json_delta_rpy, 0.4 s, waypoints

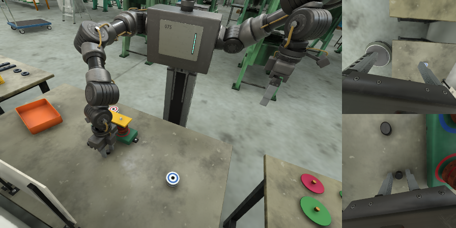R 636 -139 13, 0 0 -100, -99 11 0, 35. L 440 390 337, 0 0 -100, 96 -28 0, 110. Base. Camera 984 186 612, -74 -16 -65, -29 95 10

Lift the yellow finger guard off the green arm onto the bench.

{"right": {"position": {"x": -0.1, "y": -0.1, "z": 15.7}, "rotation": {"roll": 0.1, "pitch": -0.1, "yaw": 0.0}}, "left": {"position": {"x": 0.0, "y": -0.2, "z": 0.3}}}
